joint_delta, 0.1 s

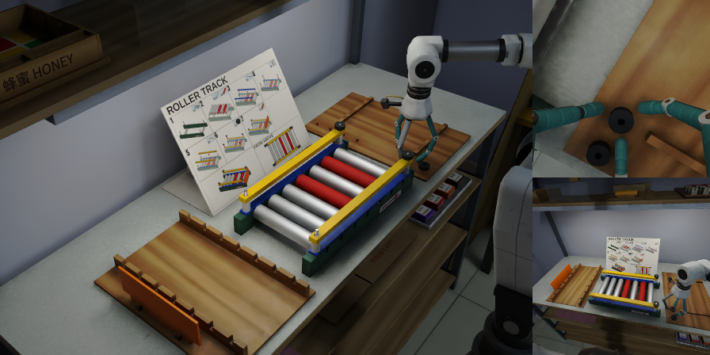R joints 93 76 -91 109 -92 87 -58, 453 -349 842, 0 0 -100, 3 -100 0, 46, tips 0 -29 199, 26 14 199, -25 15 199. Torso joints 277. Base. Camera -110 939 1815, 51 -61 -61, -77 -64 -1

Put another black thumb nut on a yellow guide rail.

R500500500500500500500483t500510500i491495500m509495500
